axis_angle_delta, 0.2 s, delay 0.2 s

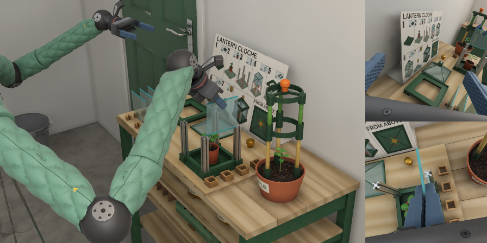R 806 -301 253, 62 14 -77, 21 -98 0, 2. L 738 360 289, 62 -78 -12, -78 -62 2, 110. Base. Camera 252 -1645 970, 27 84 -47, 95 -32 -4

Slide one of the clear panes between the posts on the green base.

right position: -0.5 -0.1 -2.7; rotation: 0.05 -1.00 0.00 2.1; gripper: 0.0
left position: 0.0 0.0 0.0
base: 0.0 0.0 0.0
